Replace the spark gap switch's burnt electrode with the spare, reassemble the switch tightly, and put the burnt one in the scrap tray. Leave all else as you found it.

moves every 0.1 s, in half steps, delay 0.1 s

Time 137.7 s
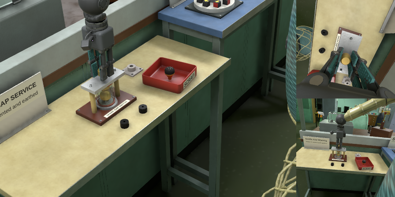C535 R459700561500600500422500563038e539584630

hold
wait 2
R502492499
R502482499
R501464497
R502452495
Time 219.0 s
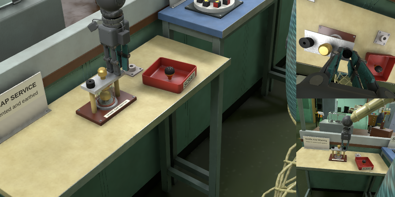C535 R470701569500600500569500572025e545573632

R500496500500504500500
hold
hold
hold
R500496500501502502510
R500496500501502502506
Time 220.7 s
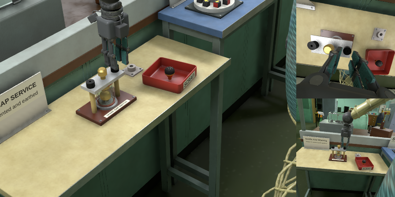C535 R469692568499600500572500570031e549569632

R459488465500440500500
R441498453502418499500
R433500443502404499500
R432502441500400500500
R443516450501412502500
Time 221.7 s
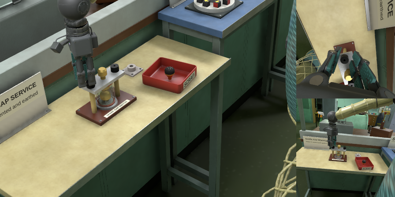C535 R447699549500600500464500593036e530593622

R502504499500500500500
hold
hold
hold
hold
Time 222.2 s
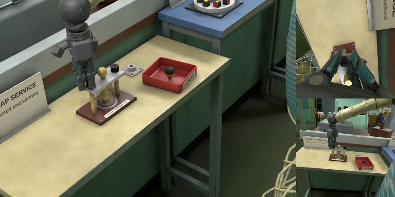C535 R447700549500600500464500593024e530594622

R500500504500544500500
R499500509500590500500
R501500513500606500500
R503500512500610500500
R505500511500610500500e506454474
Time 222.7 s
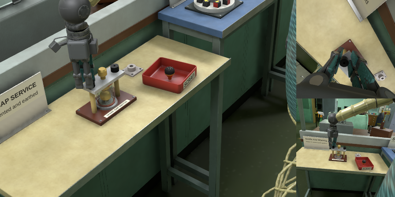C535 R447700551500600500514500599025e530589620

R508498510500610500500e507452469
R508498508500588500500e505464476
R502498506500544500500e504480488
hold
hold
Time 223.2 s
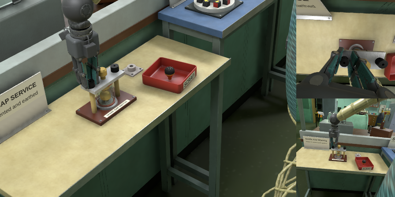C535 R448700553500600500581500559024e532580614

R498498501500502500510
R498498501500502500507
R500498500
hold
hold
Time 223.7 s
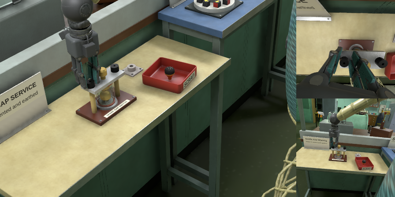C535 R448700554500600500582500558031e532580614

hold
R500494500
R500486500
R502468499
R504450498500496500500
R508434494500482500500
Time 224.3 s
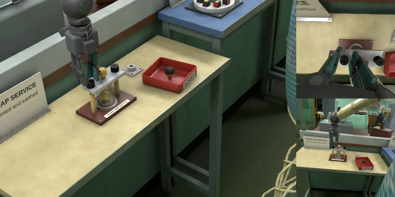C535 R448695554500600500581500558031e534576615

R514426488500464500540
R523426482500440500540
R531430474500418500540
R537444469502404499523
R539462469502402499500
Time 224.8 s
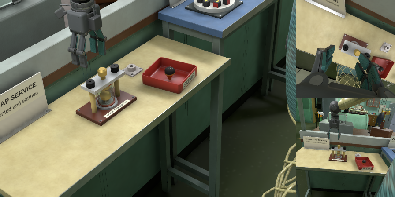C535 R454676549499600500539501592079e540572622

R533480471500412500500
R528492478500428500500
R516500487500456500500
R508502492499478498500
R503500497
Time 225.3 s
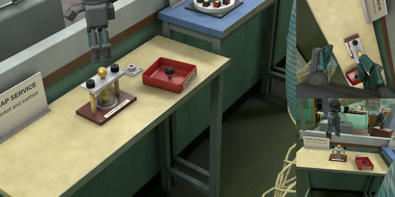C535 R462672543499600500475500597080e540575626

hold
hold
hold
hold
hold
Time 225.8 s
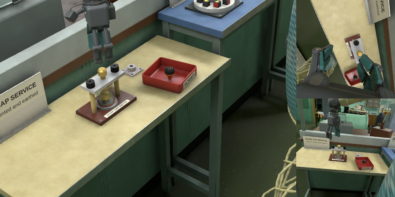C535 R462672543500600499474501597080e540575626

hold
hold
hold
hold
hold
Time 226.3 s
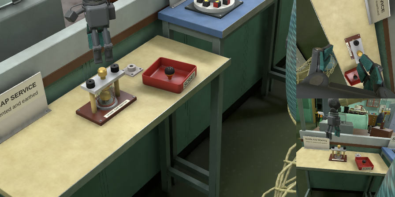C535 R462672543500600499474501597080e540575626

done
